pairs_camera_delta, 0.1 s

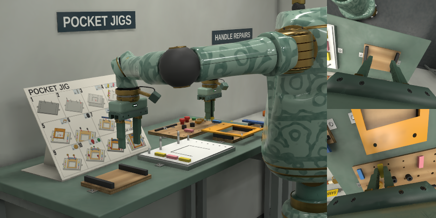R 190 28 2055, 1 98 19, -63 15 -76, 13. L -95 92 1399, 2 98 19, -63 16 -76, 50. Base. Camera 479, -2 -98 -19

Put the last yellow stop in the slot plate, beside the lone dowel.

R: position x=-14 y=+4 z=-52 rotation rx=-0.2 ry=+0.0 rz=-0.1 grip=-4 | L: position x=+0 y=+0 z=+0
